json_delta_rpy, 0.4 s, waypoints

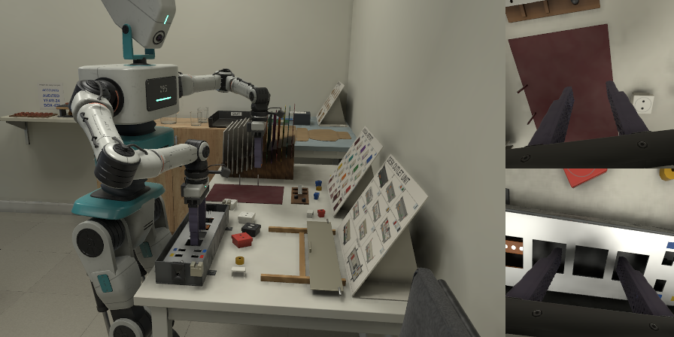R 323 -150 38, 0 0 -100, 18 -98 0, 83. L 375 326 149, 0 0 -100, 19 -98 0, 50. Base. Camera 822 -1288 579, -27 93 -26, 96 28 1

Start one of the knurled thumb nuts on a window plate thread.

{"right": {"position": {"x": 17.6, "y": -7.6, "z": 52.9}, "rotation": {"roll": 0.1, "pitch": -0.2, "yaw": 13.2}}, "left": {"position": {"x": 0.0, "y": -0.1, "z": 0.2}}}
